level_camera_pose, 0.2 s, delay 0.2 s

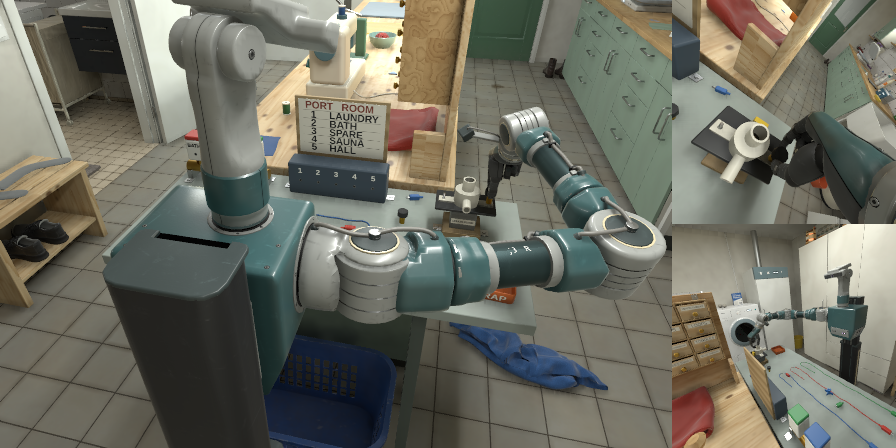R 361 551 915, 0 100 0, 22 0 97, 9, tips 17 30 124, 16 65 125, 7 43 67, -10 40 60, -21 40 54. Base. Camera 1558, 0 58 82, 100 0 0
R590638479500600500522500597009t500500500i500500500m500500500r500500500l500500500 B500500500

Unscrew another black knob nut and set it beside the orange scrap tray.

R590637479499600501447499585000t500504499i500496499r500500499
